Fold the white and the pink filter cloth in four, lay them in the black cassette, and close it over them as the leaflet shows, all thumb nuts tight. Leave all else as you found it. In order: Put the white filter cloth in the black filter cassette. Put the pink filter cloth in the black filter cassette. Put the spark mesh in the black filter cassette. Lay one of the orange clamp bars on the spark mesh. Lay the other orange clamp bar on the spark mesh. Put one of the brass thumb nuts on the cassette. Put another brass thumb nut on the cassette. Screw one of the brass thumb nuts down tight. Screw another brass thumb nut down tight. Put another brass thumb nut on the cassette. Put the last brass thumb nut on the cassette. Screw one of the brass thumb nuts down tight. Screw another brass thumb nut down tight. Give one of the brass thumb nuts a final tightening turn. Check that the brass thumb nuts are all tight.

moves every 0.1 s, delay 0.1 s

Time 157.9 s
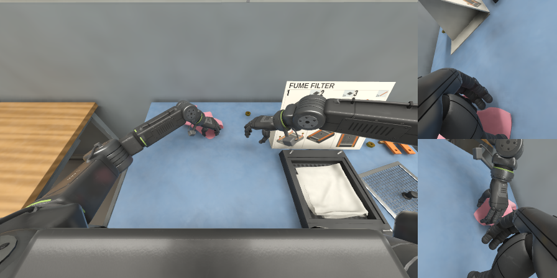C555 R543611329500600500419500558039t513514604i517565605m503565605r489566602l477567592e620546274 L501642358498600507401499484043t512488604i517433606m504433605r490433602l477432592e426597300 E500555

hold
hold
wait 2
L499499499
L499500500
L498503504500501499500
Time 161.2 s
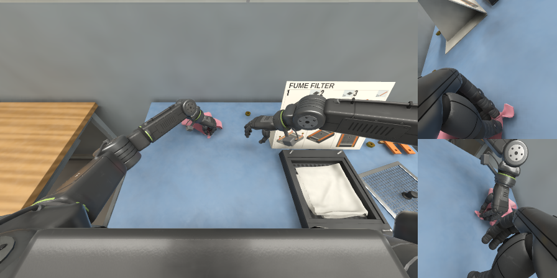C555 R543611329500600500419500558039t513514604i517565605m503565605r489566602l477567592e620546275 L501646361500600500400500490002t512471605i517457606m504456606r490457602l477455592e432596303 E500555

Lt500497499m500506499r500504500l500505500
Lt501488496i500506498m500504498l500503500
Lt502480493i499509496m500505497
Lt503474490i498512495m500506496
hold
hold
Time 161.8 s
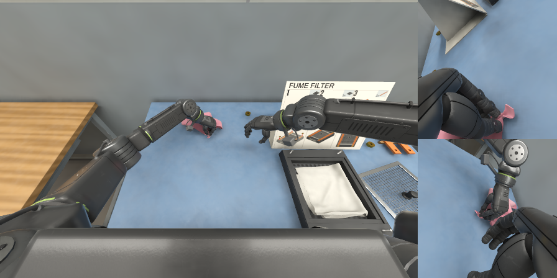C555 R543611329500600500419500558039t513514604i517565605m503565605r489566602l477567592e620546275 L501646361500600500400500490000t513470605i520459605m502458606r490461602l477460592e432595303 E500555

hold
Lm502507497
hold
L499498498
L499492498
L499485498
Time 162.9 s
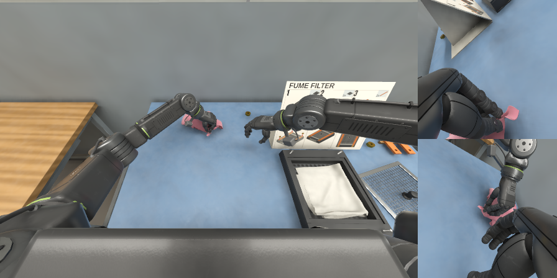C555 R543611329500600500419500558039t513514604i517565605m503565605r489566602l477567592e620546274 L501637361500600500400500490000t513471606i521460605m503458606r490462602l477460592e430593304 E500555

L499468499
L499478499
hold
hold
hold
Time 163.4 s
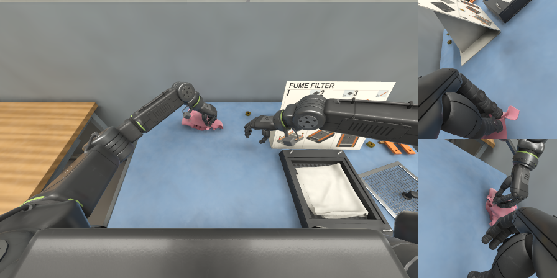C555 R543611329500600500419500558039t513514604i517565605m503565605r489566602l477567592e620546274 L501627361500600500400500490000t513471606i521460605m503458606r490462602l477460592e428589305 E500555

hold
L486482486e477489498
L471467473e455481493
L458457461e438473487
L451459453e435475479
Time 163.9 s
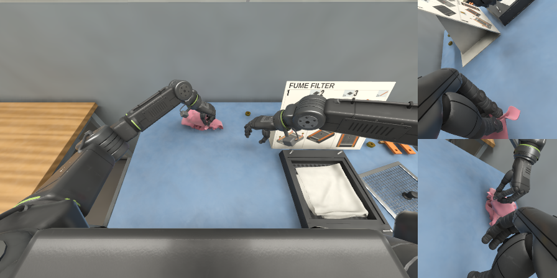C555 R543611329500600500419500558039t513514604i517565605m503565605r489566602l477567592e619546274 L496621357500600501401500490000t513471606i521460605m503458606r490462602l477460592e417585304 E500555

L446469449499499500500e435479470
L443481446498498500500
L441490444498497500500
L440496442498496500500
L439498441499496500500
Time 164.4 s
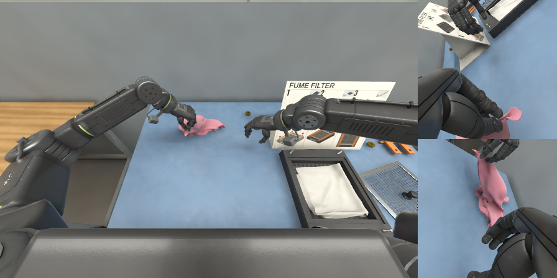C555 R543611329500600500419500558039t513514604i517565605m503565605r489566602l477567592e620546274 L477611340501600501401501488000t513471606i521460605m503458606r490462602l477460592e397579293 E500555

L442499443499496500500
L457499458
L475500475
L490500489
hold
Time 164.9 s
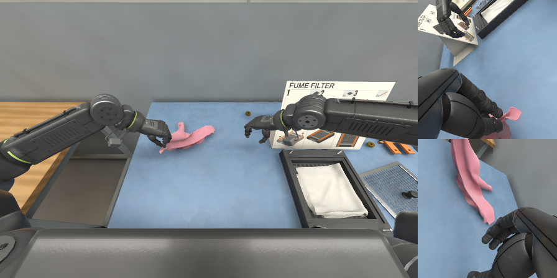C555 R543611329500600500419500558039t513514604i517565605m503565605r489566602l477567592e620546275 L458610322501600501401501483000t513471606i521460605m503458606r490462602l477460592e379572272 E500555

hold
hold
hold
hold
hold
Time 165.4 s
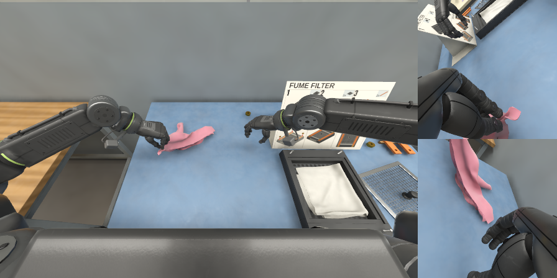C555 R543611329500600500419500558039t513514604i517565605m503565605r489566602l477567592e620546275 L457610321501600500401501483000t513471606i521460605m503458606r490462602l477460592e378572270 E500555

L500500499
hold
L500500498
hold
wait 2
R486510517502508498500t500502500i500498500m500497500r500497500l500498500
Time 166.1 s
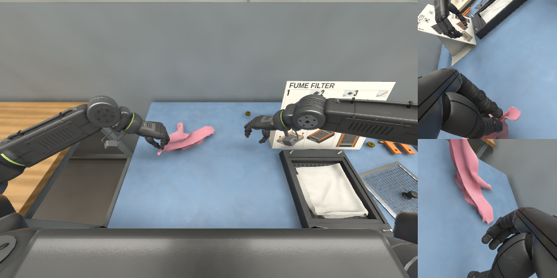C555 R543611329500600500419500558039t513514604i517565605m503565605r489566602l477567592e620546275 L457611321501600500401501483000t513471606i521460605m503458606r490462602l477460592e378572270 E500555

R471520535503515496500t500508500i500492500m500491500r500491500l500493500
R457528549505521495500t500511500i500489500m500488500r500488500l500489500
R450530555506524495500t500511500i500488500m500488500r500487500l500489500
R448531556507525495500t500510500m500494500r500494500l500490500
R449531554508525494500t500503500i500495500m500495500r500495500l500494500e432526557
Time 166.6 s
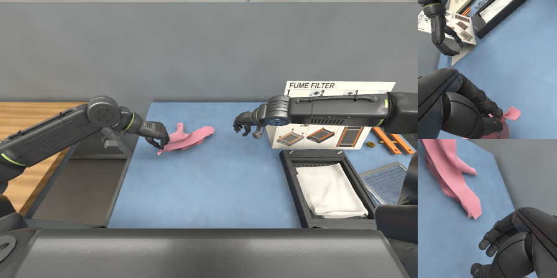C555 R531619344507600502433503575015t513525604i517553605m503552606r489552603l477555592e609547291 L457611321501600500401501483000t513471606i521460605m503458606r490462602l477460592e378572270 E500555

R450530550508524493500t500503500i500497500e428527549 Le500499501
R452530545508522492500t500503499m500498499e424526542
R453530540508520491500t502516494i500492497m500495498
R456528535507517491500t500501500i500499500m500499500
R468520523506512493500t501509497i500494498m500497499
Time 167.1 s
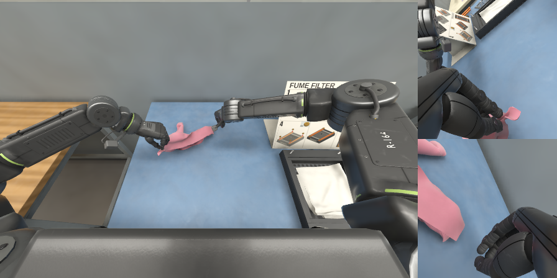C555 R513632363519598506459502591000t513536602i517545604m503547604r489549603l477551592e582556310 L457611320500600500401500483000t513471606i521460605m503458606r490462602l477460592e378571270 E500555

R482511512t502517492i500489496m501495498
Rt500498501i500501500m500501500
Rt499493503i500504501
Rm500504502
Rt500495502m500502501
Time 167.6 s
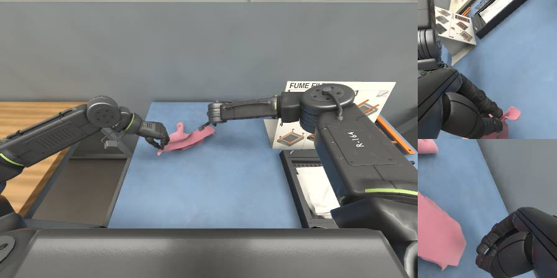C555 R507636368524597508467500594003t512532604i518548605m503548605r489549603l477551592e568562314 L457611320501600500401501483000t513471606i521460605m503458606r490462602l477460592e378571270 E500555

hold
R500499499
R501504497497500499500
R504514493492500497500
R505521491490501497500
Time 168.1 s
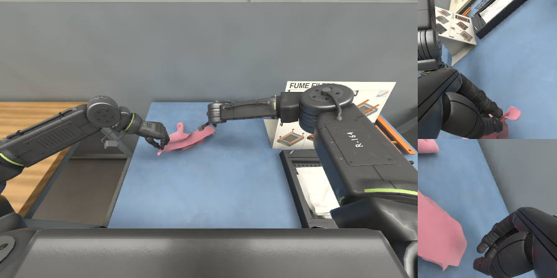C555 R507636368525597507467502594005t513530605i518548605m503548605r489549603l477551592e568562314 L457611320501600500401501483000t513471606i521460605m503458606r490462602l477460592e378571270 E500555

R504523493492500497500
R503520495
R502516497
R503511496 L502500498
R505506494 L503500497
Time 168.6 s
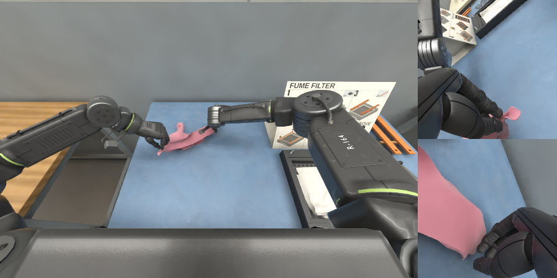C555 R508644366528596499467511594005t513530605i518548605m503548605r489549603l477551592e566566314 L457611320501600500401501483000t513471606i521460605m503458606r490462602l477460592e379571270 E500555

R509502490e508498499 L505502495
R513501486e513496498 L508503492
R516501483e517495497 L510504490
R517501481 L512504488
R518500480 L512504488
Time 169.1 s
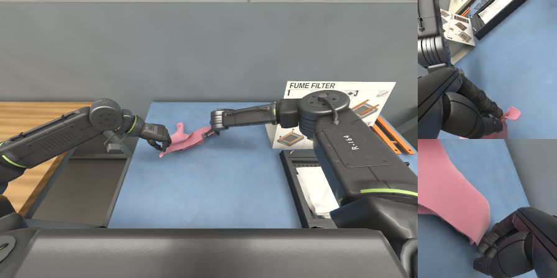C555 R512645362528596499467510594005t513530605i518548605m503548605r489549603l477551592e569565313 L459612318501600500401501483000t513471606i521460605m503458606r490462602l477460592e379572270 E500555

R518500479 L512505488
R519500480 L511505488
R519500480i500500501 L511505488
R516500483 L510503490
L507502493
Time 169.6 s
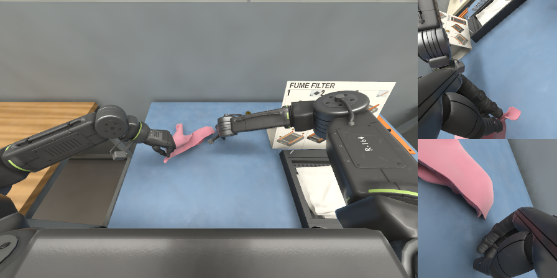C555 R518645354528596499467510594005t513530605i518548606m503548605r489549603l477551592e577564311 L463614314501600500401501483000t513471606i521460605m503458606r490462602l477460592e379573270 E500555

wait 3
R501501498
hold
Ri500501499
hold
L502499500
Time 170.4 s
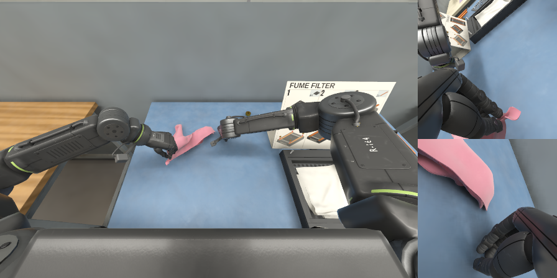C555 R520645353528596499467510594005t513530605i518548606m503548605r489549603l477551592e580564310 L465614313501600500401501483000t513471606i521460605m503458606r490462602l477460592e379574270 E500555

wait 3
L501500499
Ri500500501
hold
R501499499t500497500i500503501m500503500r500503500l500503500 L502496500
R503493496t500492500i500510500m500508500r500508500l500507500 L504481506
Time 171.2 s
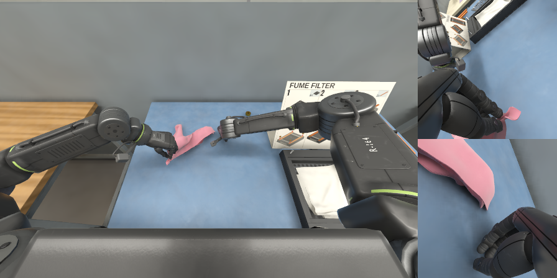C555 R520645352528596499467511594005t513530605i517548605m503548605r489549603l477551592e580564310 L465614313501600500401501483000t513471606i521460605m503458606r490462602l477460592e380574271 E500555

R504486493t500486500i500518500m500514500r501510500l499512500 L508462513
R505480491t500484500i500519499m500514500r501513500l499514500 L510448518
R506477490i500511500m500511500r500510500l500511500e509483498 L512441520
R505476490i500503500r500508500 L513438521e515476534
R505476489 L513438521e514464533
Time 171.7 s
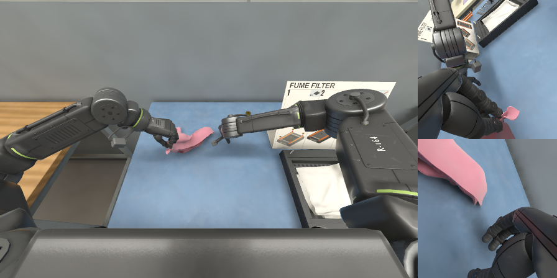C555 R521640350528596499467510594039t513514605i517568605m503564605r490563603l476566592e582561309 L467601318501600500401501483000t513471606i521460605m503458606r490462602l477460592e383572277 E500555

R506478486500501503500 L513438523500496500500e513456530
R506480483500501506500 L514439524500491500500
R506482479500501509500e515496492 L515440526500486500500e516453524
R506484476500501511500e528497484 L516442528500482500500e516450519
R506485474500500513500e530499482 L516442529501479500500e519446517
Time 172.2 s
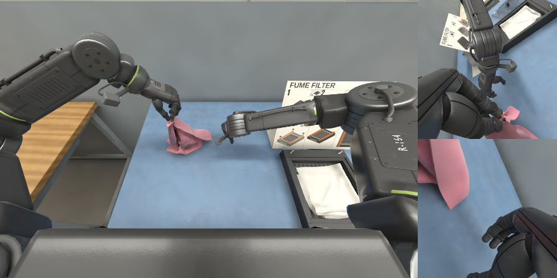C555 R523632345523597499467509594043t513512605i517567605m503567605r490567603l476568592e588556307 L472577328500600500403500476000t513471606i521460605m503457606r490462602l477460592e388557289 E500555

R507486473500500514500 L516442530501478500500e521442513
R507487473501501514500 L517442529501478500500t502474490e524443511
R506487475500501514500 L516445528501479500500e525445507
R504490481 L511459520501484500500m501509496e519459503
R502494489500500506500
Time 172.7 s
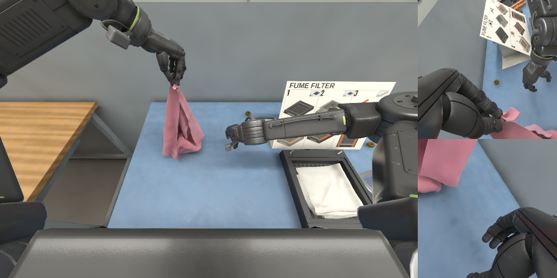C555 R525627335505600500467502594043t513511605i517567605m503567605r490567603l476568592e600556299 L479555340500600499413500450000t513470606i521461605m503457607r490462602l477460592e396535295 E500555

L502490504
Lt502473489i495510495
hold
hold
hold
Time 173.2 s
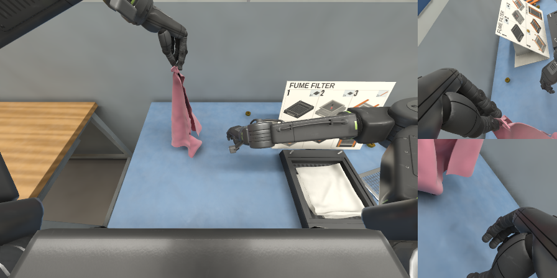C555 R525625333500600500467500594043t513511605i517567605m503567605r490567603l476568592e603556296 L480549343500600500418500443000t510468605i519460605m504458607r490462602l477460592e399529295 E500555

Li497512494
hold
hold
Li496511495
hold
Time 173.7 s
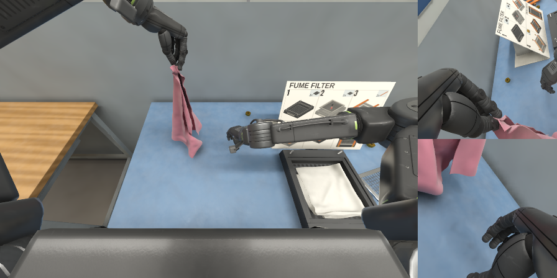C555 R525625333500600500467500594043t513511605i517567605m503567605r490567603l476568592e603556296 L480549343500600500418500443000t510467605i520461604m504457607r490462602l477460592e399529295 E500555

hold
hold
hold
hold
hold
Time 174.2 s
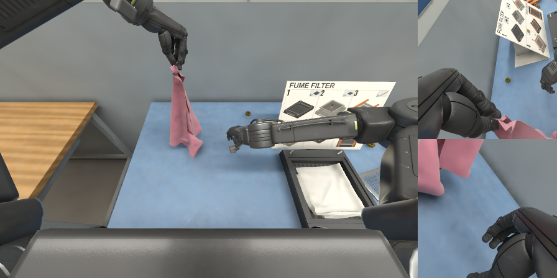C555 R525625333500600500467500594043t513511605i517567605m503567605r490567603l476568592e603556296 L480549343500600500418500443000t509467605i519461605m504458607r490462602l477460592e399529295 E500555

hold
hold
hold
hold
hold
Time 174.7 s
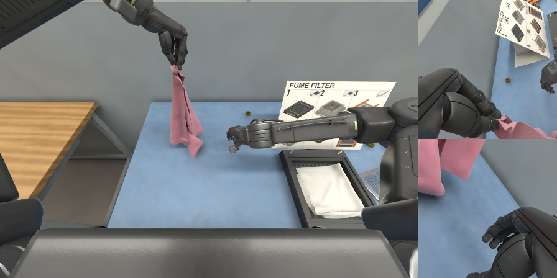C555 R525625333500600500467500594043t513511605i517567605m503567605r490567603l476568592e603556296 L480549343500600500418500443000t509467605i519461605m504458607r490462602l477460592e399529295 E500555

hold
R501497494504488496500t500504500i500497500m500497500r500496500l500499500 L505500499
R502494490507477492500t500506500i500495500m500495500r500495500l500497500 L511501498
R503491486510467489500i500495500m500495500r500495500 L516501498
R504489484511463488500t500505500i500495500m500495500r500495500l500497500e509483490 L518502498
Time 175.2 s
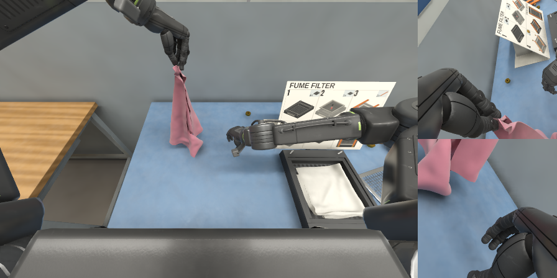C555 R525624331506600506450498586034t513516605i517563605m503563605r490563603l476566592e605555295 L483550343500600500418500443000t509467605i519461605m504458607r490462602l477460592e401529296 E500555

R504489484512462487500t500505499i500497500m500499500l500495500e510481490 L519502499
R503490484512462487500t501519495i500491498m500495499e510481490 L519502499
R501491485514462487500t500505499i500497500m500498500l501498500e506483492 L518502499
R497492487516463488500t501514496i500492498m500495499l501499500 L518502498
R492493490520465490500t499491502i500503501m500501500 L519502498
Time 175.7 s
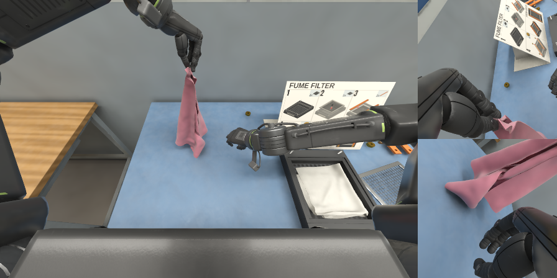C555 R526620326514594530413497549015t513529602i517555605m503558605r490559603l477562592e608548291 L490551343500600500418500443000t509467605i519461605m504458607r490462602l477460592e405527299 E500555

R487494493524468492500 L520502498
R484496495526469494500 L520502499
R482497497528469495500t500495501 L520502499
R481497498529469496500 L520502499
R481497498528470496500 L519502498
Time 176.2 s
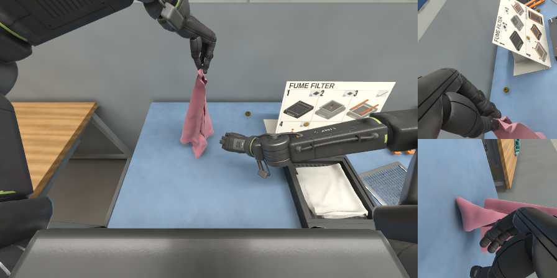C555 R521618326504579561401497511026t512520604i517558605m503559605r490559603l477561592e609550291 L497552343500600500418500443000t509467605i519461605m504458607r490462602l477460592e410527302 E500555

R486498498520478497500 L513502498
L508501498
hold
hold
hold
